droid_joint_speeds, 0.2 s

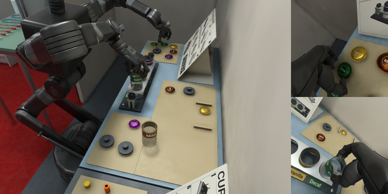R joints 126 29 -107 131 -108 79 -76, 397 -64 137, 0 -2 -100, 100 1 0, 49, tips 16 15 125, 24 78 125, 7 79 125, -10 43 56, -22 42 51. L joints 119 85 -124 111 50 -79 94, 428 517 27, 0 0 -100, -49 -87 0, 35, tips 15 -12 111, 15 -81 112, 6 -44 74, -10 -40 66, -21 -39 59. Torso joints 225. Base. Camera 631 -805 660, -19 74 -65, 97 25 0

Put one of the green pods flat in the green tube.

[-0.15, -0.04, -0.11, 0.05, -0.24, -0.02, 0.15, 0.65, 0.000, 0.000, 0.000, 0.000, 0.000, 0.000, 0.000, 0.000, 0.000, 0.000, 0.000, 0.000, 0.000, 0.000, 0.000, 0.00, 0.00, 0.00, 0.00, 0.00, 0.00, 0.00, 0.63, 0.000, 0.000, 0.000, 0.000, 0.000, 0.000, 0.000, 0.000, 0.000, 0.000, 0.000, 0.000, 0.000, 0.000, 0.000, 0.000, 0.000, 0.000, 0.00]
